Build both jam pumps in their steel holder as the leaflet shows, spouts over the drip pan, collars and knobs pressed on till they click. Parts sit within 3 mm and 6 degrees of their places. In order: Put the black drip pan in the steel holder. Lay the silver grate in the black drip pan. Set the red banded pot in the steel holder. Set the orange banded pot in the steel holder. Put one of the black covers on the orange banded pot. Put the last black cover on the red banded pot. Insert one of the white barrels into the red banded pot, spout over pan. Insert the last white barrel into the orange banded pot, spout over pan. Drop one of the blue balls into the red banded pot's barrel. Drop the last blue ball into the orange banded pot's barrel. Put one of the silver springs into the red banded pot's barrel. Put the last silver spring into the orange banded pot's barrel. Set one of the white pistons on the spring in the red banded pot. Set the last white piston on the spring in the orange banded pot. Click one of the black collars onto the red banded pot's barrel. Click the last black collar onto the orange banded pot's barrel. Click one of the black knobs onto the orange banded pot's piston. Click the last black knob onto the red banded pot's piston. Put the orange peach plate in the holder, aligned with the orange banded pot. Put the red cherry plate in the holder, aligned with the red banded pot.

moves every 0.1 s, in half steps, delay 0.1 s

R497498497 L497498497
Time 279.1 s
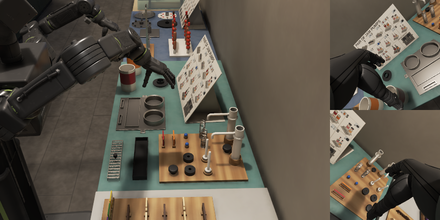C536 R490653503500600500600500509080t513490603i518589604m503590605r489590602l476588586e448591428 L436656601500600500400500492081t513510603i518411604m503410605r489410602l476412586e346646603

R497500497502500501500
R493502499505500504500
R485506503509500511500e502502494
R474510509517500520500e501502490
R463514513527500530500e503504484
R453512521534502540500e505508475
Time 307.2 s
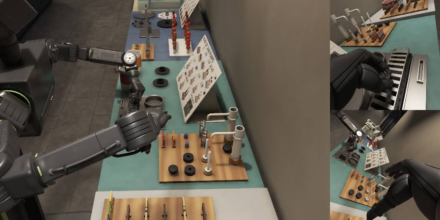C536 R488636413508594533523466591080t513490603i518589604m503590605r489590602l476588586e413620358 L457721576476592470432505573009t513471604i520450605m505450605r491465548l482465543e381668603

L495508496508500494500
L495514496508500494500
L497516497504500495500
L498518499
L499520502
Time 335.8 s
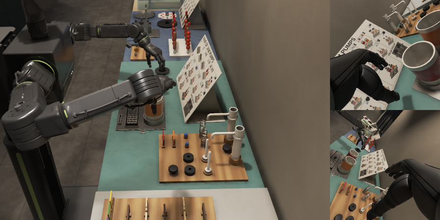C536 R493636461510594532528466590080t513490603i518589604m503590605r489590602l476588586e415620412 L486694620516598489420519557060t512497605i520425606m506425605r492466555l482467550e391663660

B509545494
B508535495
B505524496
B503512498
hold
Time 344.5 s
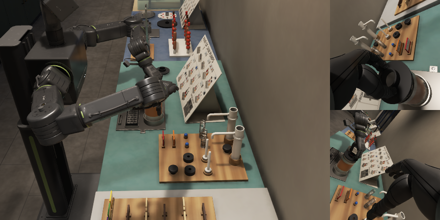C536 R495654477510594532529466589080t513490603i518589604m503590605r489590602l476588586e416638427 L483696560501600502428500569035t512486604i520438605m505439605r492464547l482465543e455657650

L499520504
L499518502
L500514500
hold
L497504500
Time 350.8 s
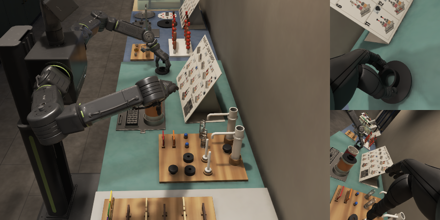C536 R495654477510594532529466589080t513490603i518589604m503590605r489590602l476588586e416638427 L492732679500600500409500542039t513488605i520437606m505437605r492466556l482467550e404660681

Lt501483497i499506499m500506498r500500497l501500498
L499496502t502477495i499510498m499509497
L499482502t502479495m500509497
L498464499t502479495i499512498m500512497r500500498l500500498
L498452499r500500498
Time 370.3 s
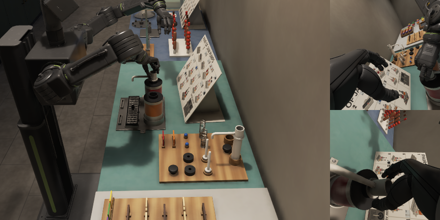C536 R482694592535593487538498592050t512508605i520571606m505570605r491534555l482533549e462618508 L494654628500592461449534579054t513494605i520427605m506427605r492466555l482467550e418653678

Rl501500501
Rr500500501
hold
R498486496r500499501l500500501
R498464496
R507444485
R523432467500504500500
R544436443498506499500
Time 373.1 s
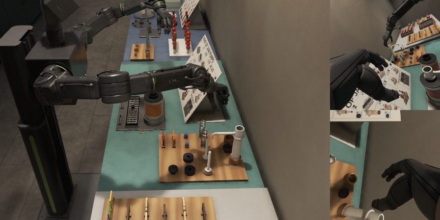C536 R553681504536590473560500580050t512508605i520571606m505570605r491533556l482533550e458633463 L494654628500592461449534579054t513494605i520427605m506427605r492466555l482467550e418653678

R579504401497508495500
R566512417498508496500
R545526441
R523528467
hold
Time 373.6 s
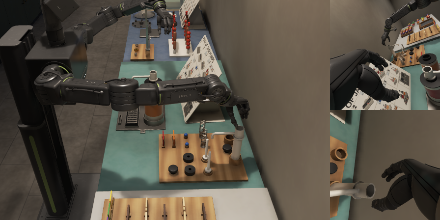C536 R566685488536589471563500578050t512508605i520571606m505570605r491533556l482533550e464643469 L494654628500592461449534579054t513494605i520427605m506427605r492466555l482467550e418653678

R500506497
R497500500498500499500
hold
hold
hold
hold
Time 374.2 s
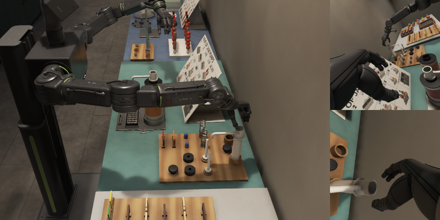C536 R567686487536588471563500578050t512508605i520571606m505570605r491533556l482533550e464644470 L494654628500592461449534579054t513494605i520427605m506427605r492466555l482467550e418653678

R494498500
hold
hold
hold
R494516500t500502500i500499500m500497500
R493534499t500505500i500497500m500495500
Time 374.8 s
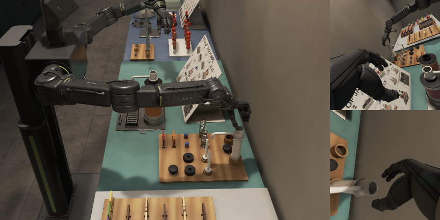C536 R566686487536588471563500578050t512508605i520571606m505570605r491533556l482533550e464644469 L494654628500592461449534579054t513494605i520427605m506427605r492466555l482467550e418653678

R493546499m500495500
R495548496t500504500i500497500m500495500
R497532497t500504500i500495500m500495500
Rt500504500m500495500
Rt500504500i500494500m500495500
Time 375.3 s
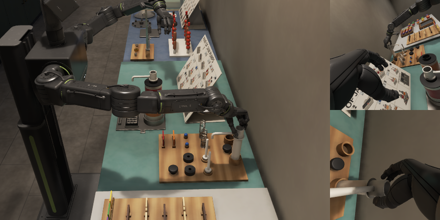C536 R566695487536588471563500578036t512515605i520565606m505561606r491533556l482533550e464648468 L494654628500592461449534579054t513494605i520427605m506427605r492466555l482467550e418653678

Rt500504500i500493500m500494500
Rt500505500i500492500m500494500
Rt500500499i500492500m500499500
Rt500503499i500497499m500498499
Rt501514498i499494498m500494498r500500499l500500499
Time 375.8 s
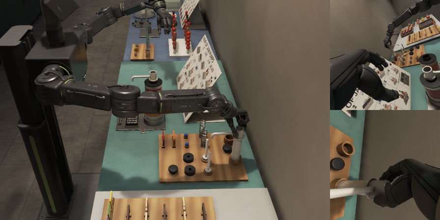C536 R566695487536588471563500578029t512515605i520557606m505557606r491533556l482533550e464648468 L494654628500592461449534579054t513494605i520427605m506427605r492466555l482467550e418653678

Rt502525494i498490497m500490496r500500497l501500498
R496496499t503529491i498486496m499487495
R496484499i498485495m499487494r500500497l501500498
R496470499t503528491i498484495m499486494l501500498
R496454499r500500498e499474507
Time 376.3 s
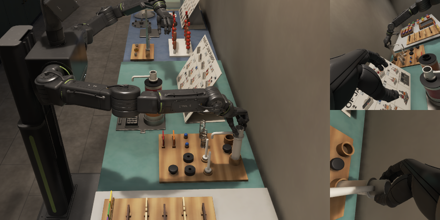C536 R566693487536588471563500578025t512519605i520557606m505555605r491533552l482533547e464647468 L494654628500592461449534579054t513494605i520427605m506427605r492466555l482467550e418653678

R496446499t503528490r500500498l500500498
R496448499
R496456499r500500498l500500498
R496470499
hold
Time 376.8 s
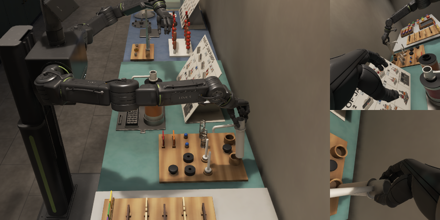C536 R566684487536588471563500578024t513519605i520557606m504554605r492533550l482533545e463642469 L494654628500592461449534579054t513494605i520427605m506427605r492466555l482467550e418653678

Rr500501498l500501499
hold
hold
R481484513
R464470527503500500500
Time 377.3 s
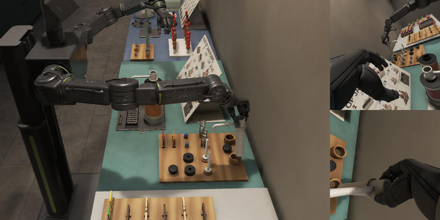C536 R566683488536588471563500578024t513519604i520557606m504554605r492534548l482534544e463641469 L494654628500592461449534579054t513494605i520427605m506427605r492466555l482467550e418653678

R440450543
R421438556506500500500
R409432564507500501500e454432461
R404434570509500502500e455432470
R401442573509500502500e457438477
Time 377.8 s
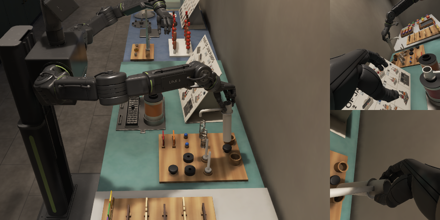C536 R552672498537589473563497577024t513519604i520557606m504554605r492534548l482534544e456631460 L494654628500592461449534579054t513494605i520427605m506427605r492466555l482467550e418653678

R398450576509500502500e460446482
R394462578507500504500e462450489
R393470580507500504500
R390476580507500504500
R390478583509500502500
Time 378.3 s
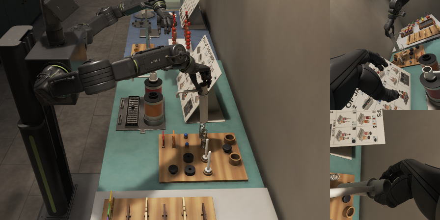C536 R531663515536591478564494577024t513519604i520557606m504554605r492534548l482534544e447618456 L494654628500592461449534579054t513494605i520427605m506427605r492466555l482467550e418653678

R390478583509500502500e477460509
R390478583e479458516
R390478583506500502500t502528490i497483494m501488495r500501499l500501499e481456523
R390478583509500502500e482458527
R392480581e486458532
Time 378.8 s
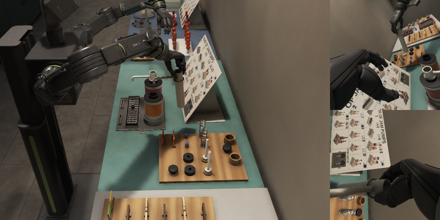C536 R508658533536592482564490576024t512519604i520557606m505555605r492535547l482535543e441609458 L494654628500592461449534579054t513494605i520427605m506427605r492466555l482467550e418653678

R392480581509498502500e486458538
R393480580i498484495r500501500e487456544
R397482575507500504500e488458548
R418496559506500502500e493468542
R444510539
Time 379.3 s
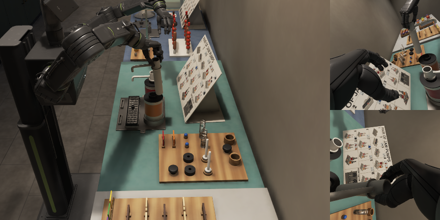C536 R484654552535593487564486576024t512519604i520557606m506555605r492536547l482535543e437598468 L494654628500592461449534579054t513494605i520427605m506427605r492466555l482467550e418653678

R470514519
hold
hold
hold
hold
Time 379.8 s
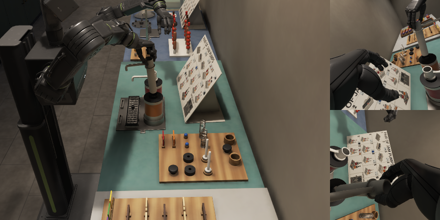C536 R481656555535593488564486576024t511519604i520557606m506555605r492536547l482535543e437597471 L494654628500592461449534579054t513494605i520427605m506427605r492466555l482467550e418653678

R498508496504504501500
R498516493506508502500
R498518493506508502500t504528490
R498514496
R500508503496502502500
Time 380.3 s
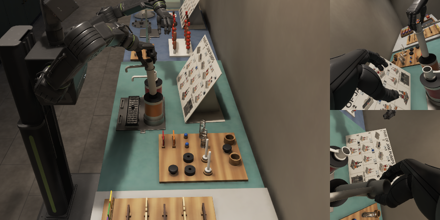C536 R481659554533594489567485573024t512519604i520557606m506555605r492536547l482535543e438598470 L494654628500592461449534579054t513494605i520427605m506427605r492466555l482467550e418653678

R504504508490500505500
R508500515486500507500
R510500519484500507500
R510504522484500507500
R509508521486500507500
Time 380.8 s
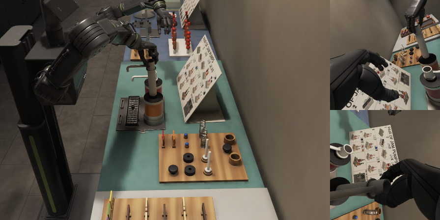C536 R482660557529594480568495574024t512519604i520557606m506555605r492536547l482535543e441597478 L494654628500592461449534579054t513494605i520427605m506427605r492466555l482467550e418653678

R505514515e513498534
R500516506496500502500e507500522
R497512500e504500511
R497506497t505528490e503502505
hold
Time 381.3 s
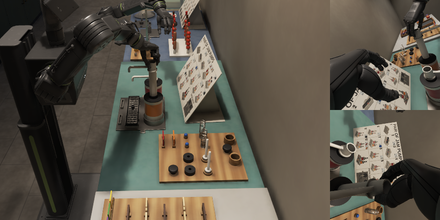C536 R483663559527593476568499574024t513519604i520557606m506555605r492536547l482535543e442596482 L494654628500592461449534579054t513494605i520427605m506427605r492466555l482467550e418653678

hold
hold
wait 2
R498498496
hold
hold
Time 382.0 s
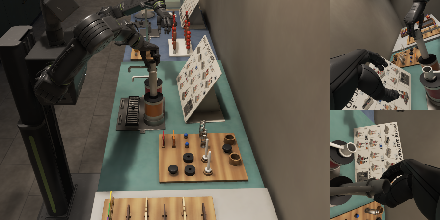C536 R483663559527593476568499574024t514519604i520557606m506555605r492536547l482535543e442596482 L494654628500592461449534579054t513494605i520427605m506427605r492466555l482467550e418653678

Rt502528490
hold
hold
R500516497499496502500
R500536497497492503500
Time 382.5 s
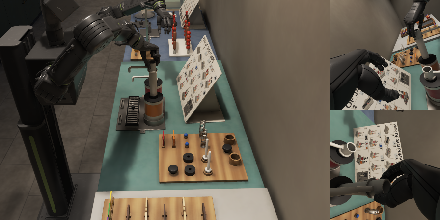C536 R483664559527593476567500574024t514519604i520557606m506555605r492536547l482535543e443597482 L494654628500592461449534579054t513494605i520427605m506427605r492466555l482467550e418653678

R500554497497490503500
R497562497
R497564497e525520514
R496566499e527522518
R496564499e527524518
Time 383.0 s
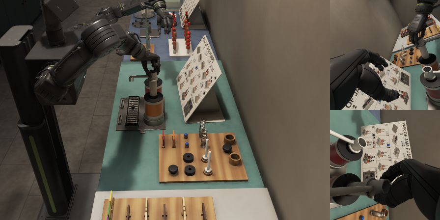C536 R484675559527593476564502577024t514519604i520557606m506555605r492536547l482535543e447601483 L494654628500592461449534579054t513494605i520427605m506427605r492466555l482467550e418653678

R497564497e531530516
R497564497e531532516
R497562497e531532516
R497550497e525528514
R497536497e519522508
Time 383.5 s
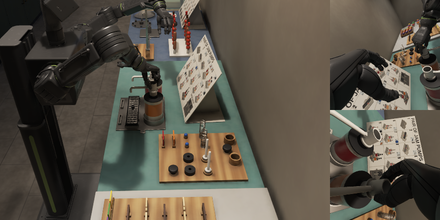C536 R484690559526593476564502577024t514519604i520557606m506555605r492536547l482535543e453606487 L494654628500592461449534579054t513494605i520427605m506427605r492466555l482467550e418653678

R497520497e512514505 L497498497
Rt501528490e506506502
hold
hold
hold
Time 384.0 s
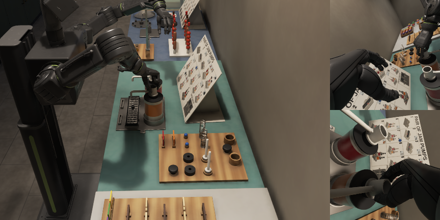C536 R483693559527593476564501577024t512519604i520557606m506555605r492536547l482535543e456609488 L494654628500592461449534579054t513494605i520427605m506427605r492466555l482467550e418653678

hold
Rt502521494i498488497m499491497
Rt500507499i499496499m500497499
R498502499t500499500i500501500m500501500
Rt500499500i500501500
Rt500499500i500502500m500502500
Rt500499500i500502500m500502500
Rt500496500i500505500m500507500r500500501l500499501
R497498497t500492500i500509500m500511500r500498503
